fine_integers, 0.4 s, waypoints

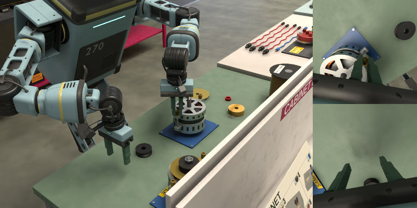R 497 -318 62, 0 0 -100, -100 -1 0, 68. L 544 -63 122, 0 0 -100, -81 -59 0, 12. Base. Camera 1195 -890 784, -58 64 -51, 76 65 -5
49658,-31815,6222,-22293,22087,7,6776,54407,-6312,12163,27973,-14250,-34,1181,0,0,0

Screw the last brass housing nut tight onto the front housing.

49598,-31799,6240,-22292,22087,0,6776,54359,-6268,12224,27949,-14128,-92,2282,-4,24,-1
